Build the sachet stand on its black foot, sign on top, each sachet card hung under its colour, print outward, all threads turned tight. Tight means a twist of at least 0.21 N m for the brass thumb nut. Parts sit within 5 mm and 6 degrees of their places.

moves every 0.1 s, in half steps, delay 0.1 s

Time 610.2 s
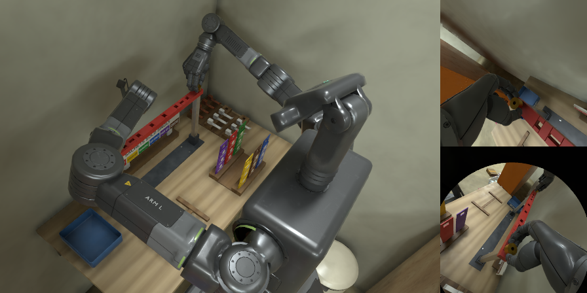C548 R503703505500600501438501422020t514529624i523564625m507564625r490543556l478542551e571673477 L440703418500600500593500536023t516473624i524436626m507434625r490460566l479460560e454641350

R502500497500614500500 L501498496500612500500t501483495i499507497m499506497r500500497e464480409
R502500497500618500500 L499498494500614500500t500481494i499508497m499508496l501500497
R501500498502616501500 L499498494500616500500i499508498m500509497r500500497
R501500498502614501500 L496498495500614500500i499508498r500500497l501499498e475512405
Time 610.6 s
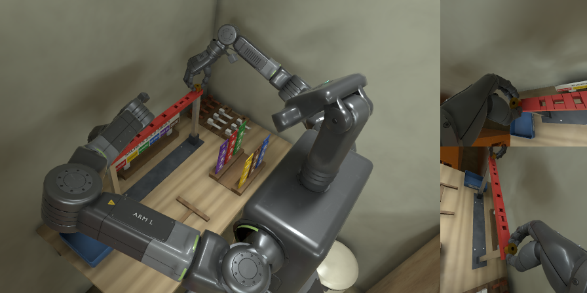C548 R503703505501600501401501489020t514529624i524564625m507564625r490543556l478542551e591681477 L440704418500600500591500459019t517470624i524438625m506435624r490460563l479460557e447639331

R501500498500606503500t503518495i498492498 L496498495500604500500t498483495r500500497l500500498
R503500500500598503500 L495498496500596500500m500509497r500500497l500500498e491504440
R503500500502588501500 L497498498503588500500
R501500498502582501500 L495498496503582500500r500500497l500499498e496510469
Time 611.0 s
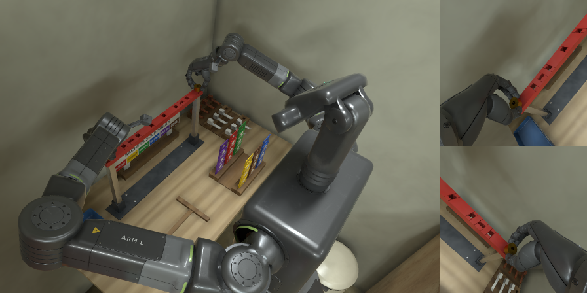C548 R504704505500600500416500555020t516530624i523565625m507564625r490543556l478542551e596683477 L440704418499600499544500410019t517470624i524438625m506434625r491460560l479460554e444640319

R501500498500578500500 L495498496501578498500
R501498498501578498500t501516495i499491497m499492497 L497498498500576500500t498485495r500499498l500499498
R501500498501580498500e467506497 L496498499500578500500e494574508
R502500497501582498500e438506492 L497498498500582500500e496592525
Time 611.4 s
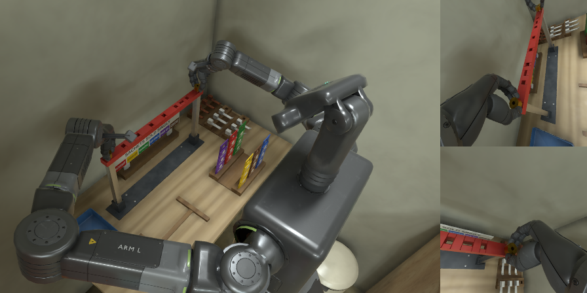C548 R503704505500600501457499590020t515529624i523564625m507564625r490543556l478542551e588684476 L440704418499600500491500400019t516470624i524438625m506434625r491460557l478459552e443648317

R502498497500578500500 L500498497500578497500i499507498r499499499l500499499e503590538
R502498497500566500500t502518495 L500498497500566497500
R502500497501556498500 L501498498501558498500t498485495i499506498r499499499
R501498496500552497500e456478499 L501498498500554500500r500498499
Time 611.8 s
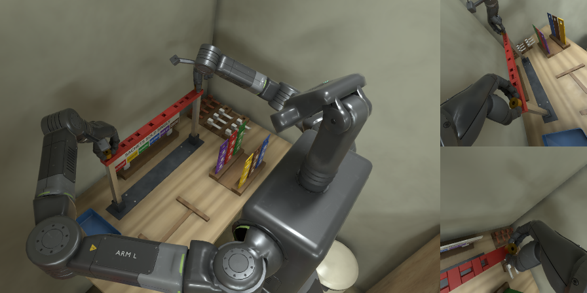C548 R504704505500600501504499600020t515529624i523564625m507564625r490543556l478542551e576686474 L439704418500600500446500416019t516470624i524438625m506434625r490459557l478458551e444661325

R500498497498550499500e474436518 L501498498500554500500
R500498500500534500500e490436520 L501498498499572502500
L503498500499592502500
R503500500 L504498501500574500500e533480594
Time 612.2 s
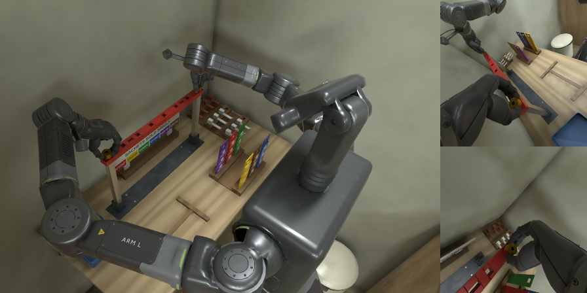C548 R503704505501600500528499596020t515529624i523564625m507564625r490543556l478542551e573676477 L439704418499600500412500452019t515470624i524439625m506434625r490457556l478458551e449660340

Rt503517495 L504498501500536500500
R502498497500500500500
hold
hold
